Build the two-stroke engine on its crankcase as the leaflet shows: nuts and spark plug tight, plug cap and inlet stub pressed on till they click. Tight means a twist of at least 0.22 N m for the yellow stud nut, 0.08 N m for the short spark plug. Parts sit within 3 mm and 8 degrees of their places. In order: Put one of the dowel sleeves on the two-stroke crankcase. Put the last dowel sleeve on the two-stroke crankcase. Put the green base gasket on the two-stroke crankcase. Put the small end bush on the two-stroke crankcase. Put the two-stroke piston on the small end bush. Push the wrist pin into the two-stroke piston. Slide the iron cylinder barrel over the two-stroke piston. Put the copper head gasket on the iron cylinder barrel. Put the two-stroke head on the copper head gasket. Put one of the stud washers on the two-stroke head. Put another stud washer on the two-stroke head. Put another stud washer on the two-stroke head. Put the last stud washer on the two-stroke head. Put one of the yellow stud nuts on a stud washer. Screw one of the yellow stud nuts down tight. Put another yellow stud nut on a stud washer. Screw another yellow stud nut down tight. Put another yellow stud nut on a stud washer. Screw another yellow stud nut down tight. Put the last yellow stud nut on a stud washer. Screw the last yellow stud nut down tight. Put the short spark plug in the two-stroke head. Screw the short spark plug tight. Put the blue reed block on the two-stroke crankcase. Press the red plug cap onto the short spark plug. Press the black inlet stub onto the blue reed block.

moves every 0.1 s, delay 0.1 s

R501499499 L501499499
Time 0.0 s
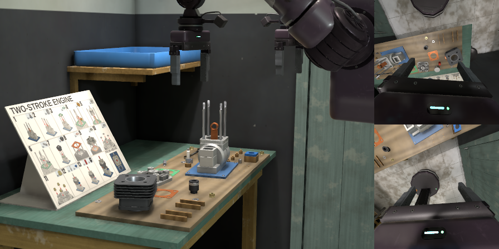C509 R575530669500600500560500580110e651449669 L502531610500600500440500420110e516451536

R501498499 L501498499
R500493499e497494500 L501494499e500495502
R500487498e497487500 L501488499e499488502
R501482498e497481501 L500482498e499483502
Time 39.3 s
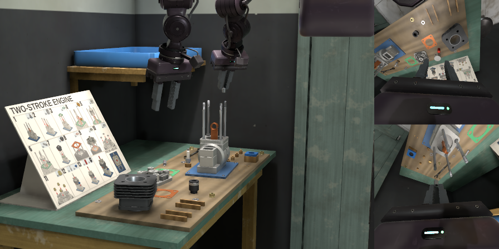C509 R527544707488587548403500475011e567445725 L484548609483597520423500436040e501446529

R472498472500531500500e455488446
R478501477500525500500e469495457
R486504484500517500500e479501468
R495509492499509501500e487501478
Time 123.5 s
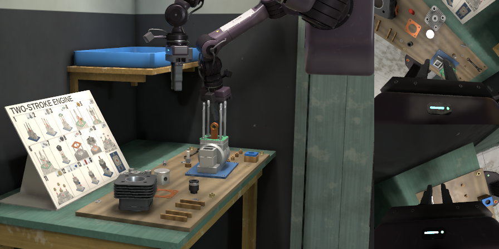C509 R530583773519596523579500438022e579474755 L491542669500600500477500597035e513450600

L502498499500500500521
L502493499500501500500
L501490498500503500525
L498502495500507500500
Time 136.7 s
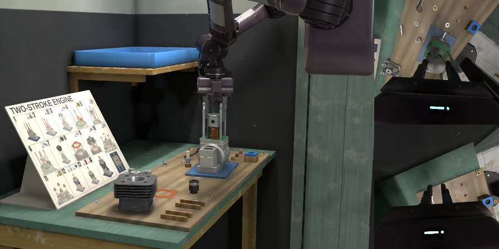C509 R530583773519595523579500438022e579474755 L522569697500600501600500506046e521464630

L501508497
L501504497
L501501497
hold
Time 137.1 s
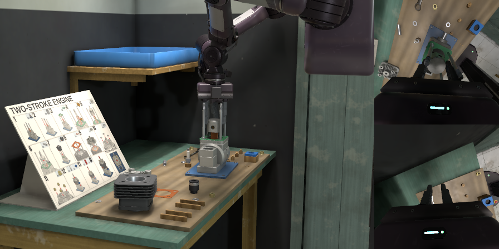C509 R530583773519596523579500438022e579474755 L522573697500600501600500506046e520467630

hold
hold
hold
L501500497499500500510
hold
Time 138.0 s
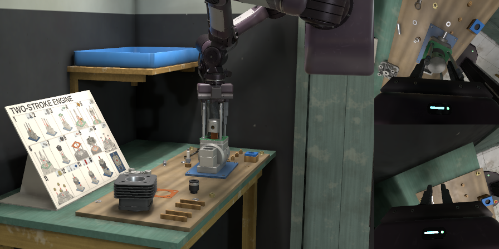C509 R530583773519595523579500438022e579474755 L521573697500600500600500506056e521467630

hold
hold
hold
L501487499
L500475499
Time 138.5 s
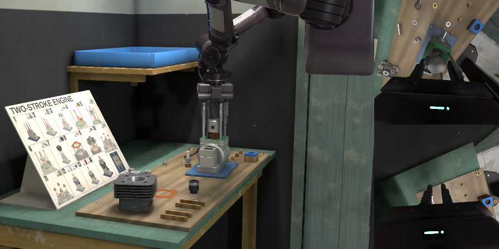C509 R530583773519595523579500438022e579474755 L522573697500600500600500506056e521467631

L500469499
L501468498
L502468496
L502470493501500500496
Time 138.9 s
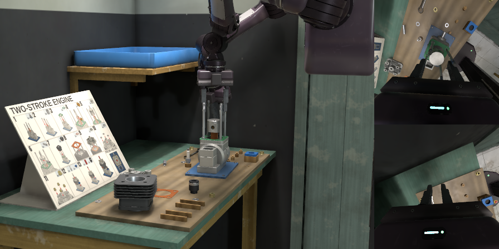C509 R530583773519595523579500438022e579474755 L522561697500600500600500506056e521460628

L506473483502500500500
L509475473503500500493
L510476466505500500500
L509479464505501500500
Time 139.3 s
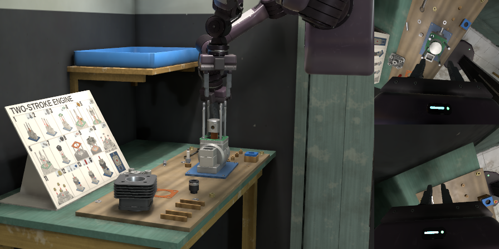C509 R530583773519596523579500438022e579474755 L524549691500600504600500506056e518452618

L505486469505501500496
L498496476505500500492
L487511484505500500500
L478524490505501500495e491514482
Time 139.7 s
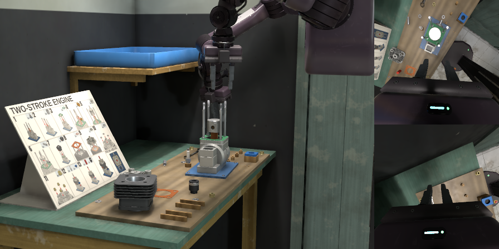C509 R530583772519595523579500438022e579474755 L525543677499599512600500506041e514449599

L470535495506501500500e490520487
L465542499507501500495
L462546501507501500500
L462546502507500501496
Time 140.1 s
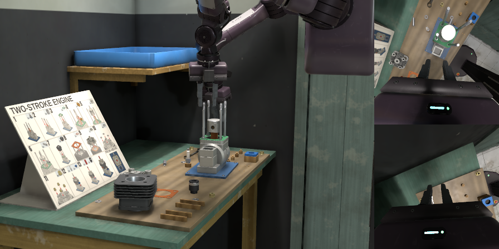C509 R530583773519596523579500438022e579474755 L512558675500598521600499504031e509457593

L462546505507500501500
L463544510508501501500
L467541521508501501500
L472536531508501501497
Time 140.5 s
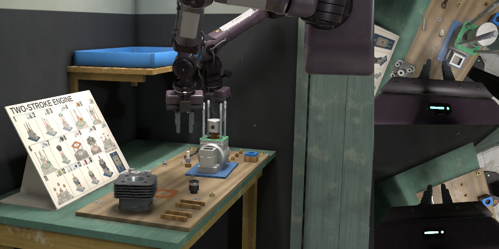C509 R530583773518595523579500438022e579474756 L495578678500595531600499503027e506472593

L478530540507500501500
L483524544507500501500
L487518542506501500500
L490515535505500500500
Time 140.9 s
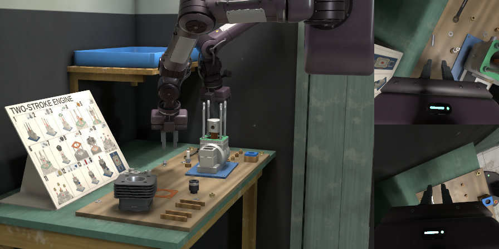C509 R530583773519595523579500438022e579474756 L484593695499591541600500502024e508487606

L495515523504500501500
L498516513
L499513506
L501508502
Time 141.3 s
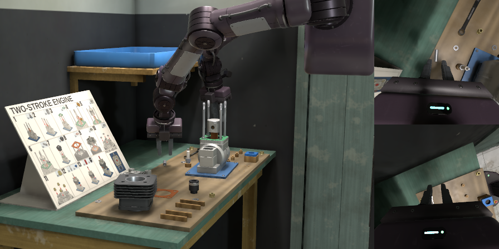C509 R530583773519596523579500438022e579474756 L481600705499590545600500502024e514497618

L501505500
L501502499
hold
hold
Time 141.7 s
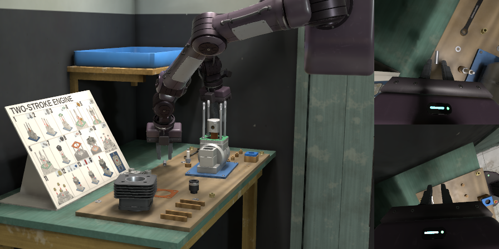C509 R530583773519595523579500438022e579474756 L481604707499589545600500502024e515500620

hold
L501506500
L501513502501500500500
L502512502
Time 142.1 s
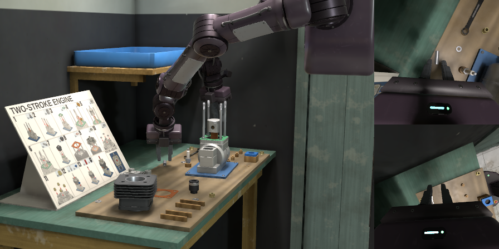C509 R530583773519595523579500438022e579474756 L481606708499589545600500502024e516501620

L500507500
L501503499
hold
hold
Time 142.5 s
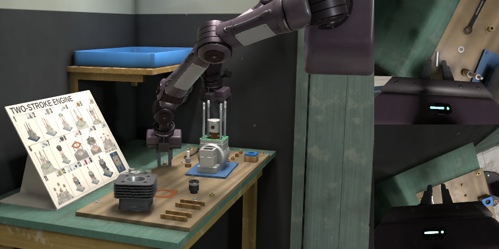C509 R530583773519595523579500438022e579474756 L481609708499589546600500502024e519505623

L501499498500499500494
hold
L501499498500500500494
hold
L502499498500500500494
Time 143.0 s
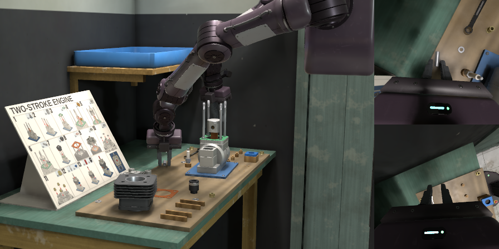C509 R530583773519595523579500438022e579474756 L481609708499589546600500502018e519505623

hold
L502499498500500500496
hold
hold
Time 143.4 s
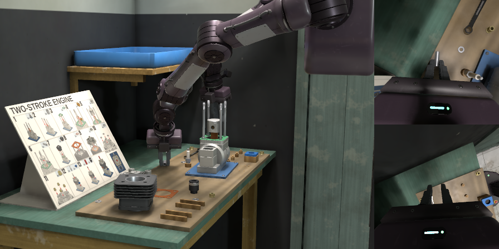C509 R530583773519595523579500438022e579474756 L481609708499589546600500502011e519505623

hold
L501499498500500500496
L501499498500500500504
hold
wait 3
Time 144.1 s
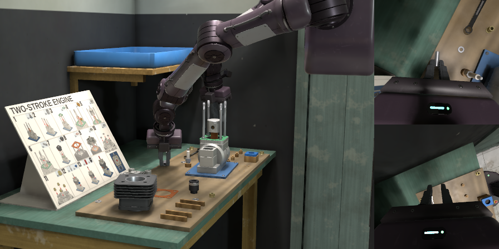C509 R530583773519595523579500438022e579474756 L481609708499589546600500502011e519505623

hold
hold
hold
hold
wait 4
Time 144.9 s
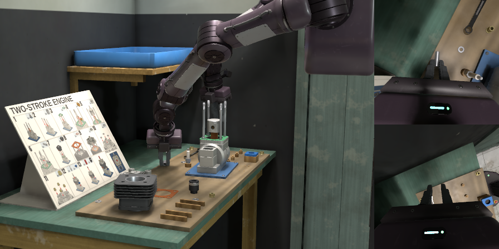C509 R530583773519595523579500438022e579474756 L481609708499589546600500502011e519505623

hold
hold
hold
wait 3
L501489498
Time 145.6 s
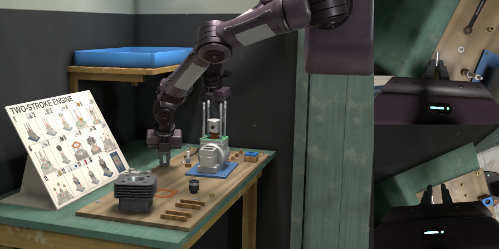C509 R530583773519595523579500438022e579474756 L481609708499589546600500502011e519505623

L502479497
L503475491
L507475484500501500500e484483477
L511471472500503500500
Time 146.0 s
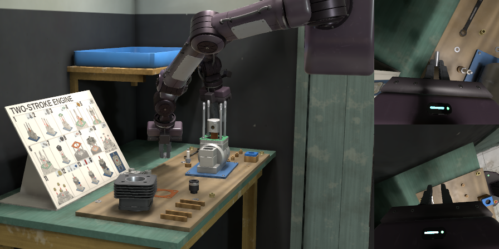C509 R530583773519596523579500438022e579474756 L481601706499589545600500503011e514499618

L516467462500503499500
L518463458501503499500
L521461458500504499500
L524459464499506499500
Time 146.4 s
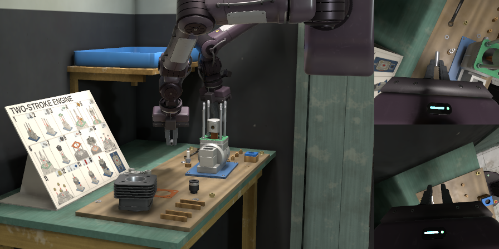C509 R530583773519595523579500438022e579474756 L488586690500589546600500498011e506486598

L527459473500507500500
L527463482500506500500
L525468489499506499500
L523475493499506499500
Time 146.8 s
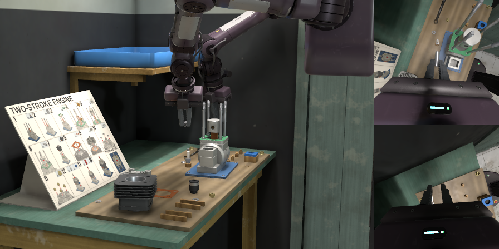C509 R530583773519595523579500438022e579474756 L499569680504589546599501489011e506474581

L522482494500506499500
L521495494500507500500
L520508494500507500500e499502501
L518519494500507499500e498508504
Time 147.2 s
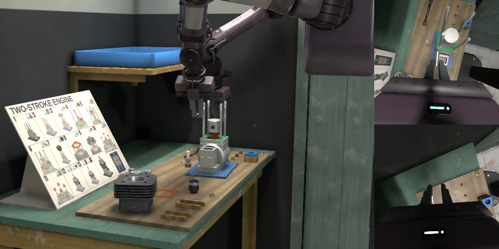C509 R530583773519595523579500438022e579474756 L509564677509589544598500479011e507469578

L515524496500506500500e498511508
L513521502501504500500e498511512
L511513508501503500500e498509514
L508507511
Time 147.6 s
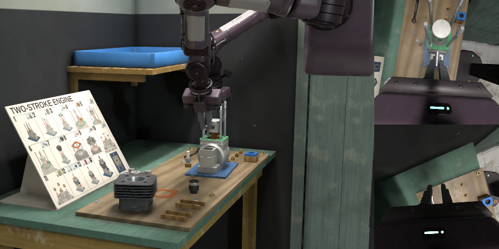C509 R530583773519595523579500438022e579474756 L515573678513589544596500471011e506473581

L506504512
L504501510
L503501507
L502500504500500500500
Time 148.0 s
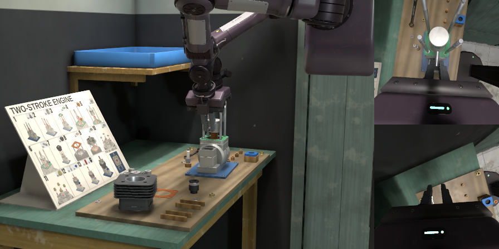C509 R530583773519595523579500438022e579474756 L517575683514589544596500470011e505475586

hold
L501499500
hold
hold
